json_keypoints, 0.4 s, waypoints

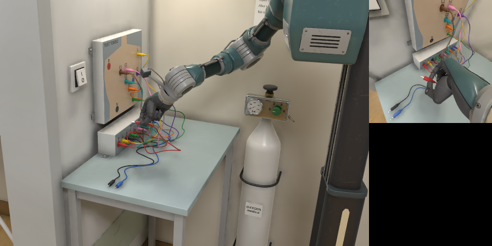R 510 -179 152, 41 23 -88, 36 -93 -8, 0, tips 18 35 106, 19 55 108, 7 45 62, -10 43 56, -22 42 51. Base. Camera 222 1074 656, 11 -93 -36, -99 -13 4
{"arm": {"points": [461.0, -206.9, 258.0, 506.6, -169.4, 153.0, 513.8, -188.2, 151.4], "thumb": [17.7, 34.8, 105.9], "index": [18.7, 55.3, 107.8], "middle": [6.6, 44.9, 62.5], "ring": [-9.9, 42.8, 55.9], "little": [-21.7, 42.0, 50.9]}, "base": [0.0, 0.0, 0.000]}

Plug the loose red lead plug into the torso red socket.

{"arm": {"points": [451.9, -253.8, 309.8, 508.6, -230.8, 206.1, 508.7, -250.6, 203.7], "thumb": [19.5, 45.8, 100.9], "index": [21.6, 44.4, 100.9], "middle": [6.7, 44.6, 62.9], "ring": [-10.0, 43.0, 55.8], "little": [-21.3, 42.0, 50.9]}, "base": [0.1, 0.0, 0.000]}
